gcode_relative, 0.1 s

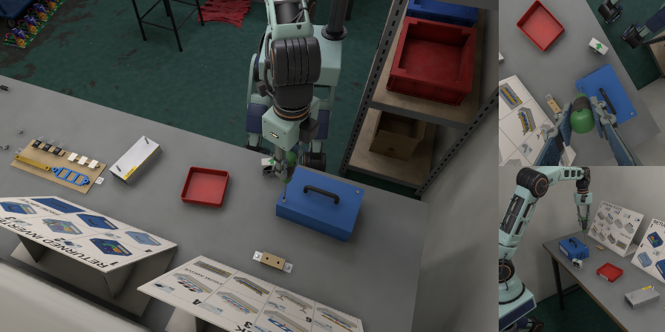R 578 42 252, 0 0 -100, -87 50 0, 30. Base. Camera 976 63 875, -52 -14 -84, -18 98 -5

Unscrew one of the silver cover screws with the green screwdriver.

G91 G1 X0.7 Y-0.2 Z-0.1 A0.0 B0.0 C-12.2 S0.0
